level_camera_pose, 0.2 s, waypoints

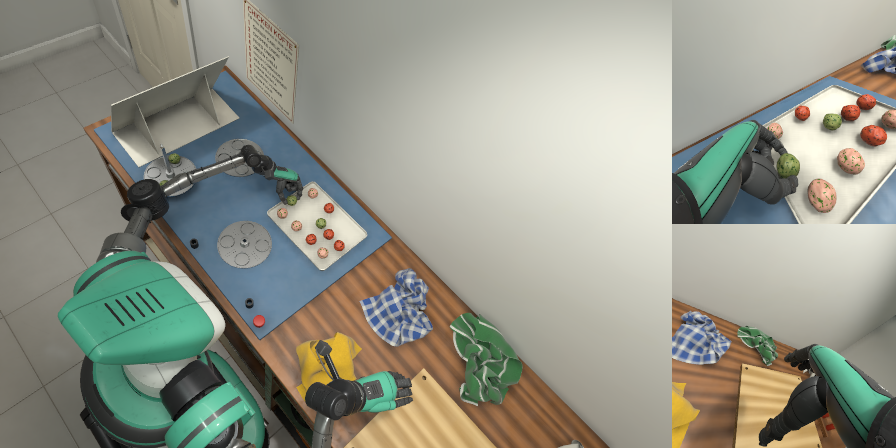R 237 1050 203, 23 97 6, 93 -24 28, 96, tips 15 -12 123, 21 106 124, 4 106 125, -13 107 122, -28 104 102. L 20 1304 872, 20 91 -37, -89 1 -46, 19, tips 15 -23 124, 15 -70 125, 6 -44 67, -9 -40 60, -21 -40 55. Base. Camera 1354, 11 85 51, 99 -13 0
R559763301523597506593476528096t500500500i500500500m500500500r500500500l500500500 L505826468520591463411501454019t500500500i500500500m500500500r500500500l500500500 B500500500

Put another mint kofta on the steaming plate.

R559762301 L498821467524591465416501446004t501488498i501511498m500500498r500500499l500499499
